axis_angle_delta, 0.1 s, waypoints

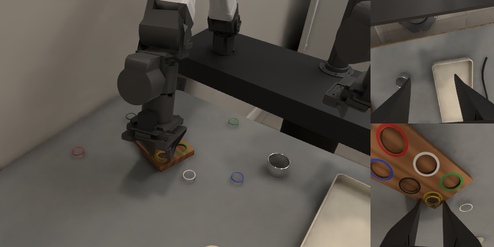R 471 -171 29, 30 10 -95, -30 95 1, 37. L 269 132 141, 4 -1 -100, 5 100 -1, 75. Camera 790 143 480, -60 -48 -64, -63 78 1

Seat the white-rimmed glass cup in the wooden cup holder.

right position: 0.8 0.6 2.9; rotation: 0.30 -0.95 0.05 6.6
left position: 0.0 0.0 0.1; rotation: 0.42 0.70 0.57 0.2
